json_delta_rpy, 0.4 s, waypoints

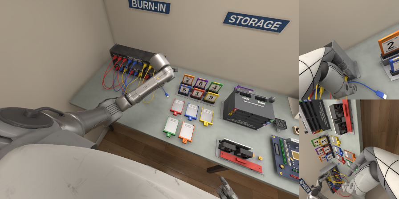R 230 -225 199, 62 71 32, 49 -4 -87, 9, tips 16 33 135, 16 68 135, 7 47 80, -11 44 71. L 707 161 153, 2 -6 -100, -98 -18 -1, 12, tips 15 -30 134, 17 -71 136, 7 -47 80, -11 -44 71. Base. Head 22 55. Camera 119 26 746, 53 22 -82, 38 -93 0

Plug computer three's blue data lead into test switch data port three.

{"right": {"position": {"x": -0.2, "y": 0.1, "z": 0.1}, "rotation": {"roll": -0.1, "pitch": 0.0, "yaw": 0.0}, "thumb": {"thumb_x": -0.2, "thumb_y": -0.3, "thumb_z": -0.6}, "index": {"index_x": -0.1, "index_y": -0.2, "index_z": -0.1}, "middle": {"middle_x": -0.1, "middle_y": 0.1, "middle_z": 0.2}, "ring": {"ring_x": 0.0, "ring_y": 0.1, "ring_z": -0.3}}, "left": {"position": {"x": -1.5, "y": -23.7, "z": -44.6}, "rotation": {"roll": 0.9, "pitch": 0.2, "yaw": -24.9}, "thumb": {"thumb_x": 0.4, "thumb_y": -0.6, "thumb_z": -0.4}, "index": {"index_x": -0.1, "index_y": 0.3, "index_z": -0.1}, "middle": {"middle_x": 0.0, "middle_y": -0.2, "middle_z": -0.6}, "ring": {"ring_x": 0.0, "ring_y": 0.0, "ring_z": 0.1}}}
